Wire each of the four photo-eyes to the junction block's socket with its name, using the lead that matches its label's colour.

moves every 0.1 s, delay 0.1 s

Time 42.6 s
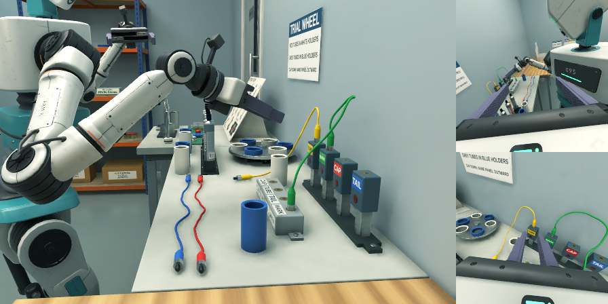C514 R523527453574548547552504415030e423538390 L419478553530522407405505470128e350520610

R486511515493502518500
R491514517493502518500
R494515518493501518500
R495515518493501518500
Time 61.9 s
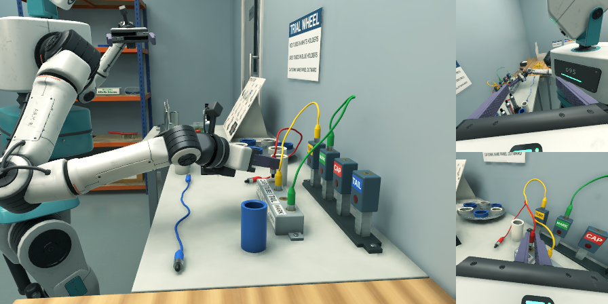C514 R526554454572530563565500424013e405549399 L419478553530522407405505470128e350520610

hold
hold
R500503500
R500506500500500499500
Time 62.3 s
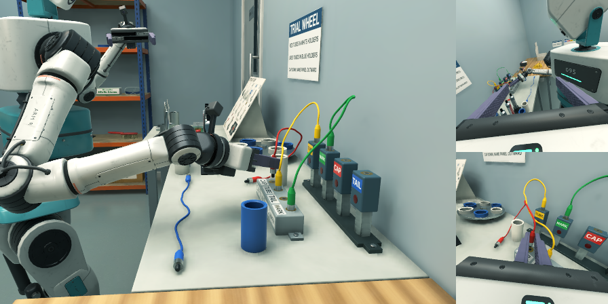C514 R526554454572530563565500424013e405549399 L419478553530522407405505470128e350520610

R500508499
R500509500
R500509500
R500509500
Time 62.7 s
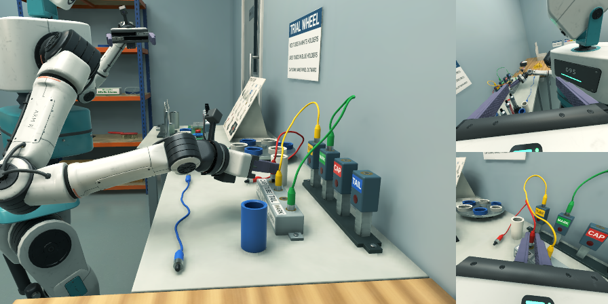C514 R526558454573528563565500424013e404551401 L419478553530522407405505470128e350520610

R500512500499500502500
R500515500498500503500
R500518500
R501520500497500504500
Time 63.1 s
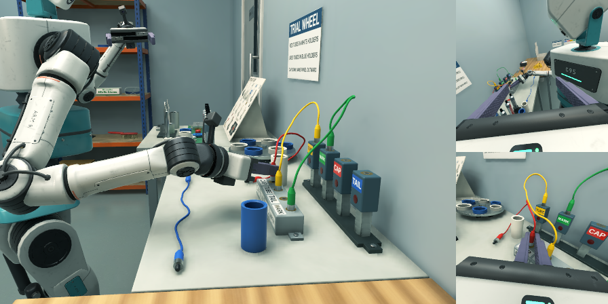C514 R526559454573528562565499424013e404551402 L419478553530522407405505470128e350520610

R501520500
R500516500498499504500
R500511500499499503500
R500506500
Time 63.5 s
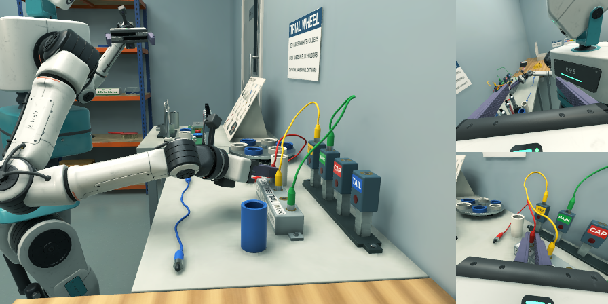C514 R526560454573528562565499424013e404551402 L419478553530522407405505470128e350520610

R500502500499500502500
R500499500500500500500
R500498500
hold
hold
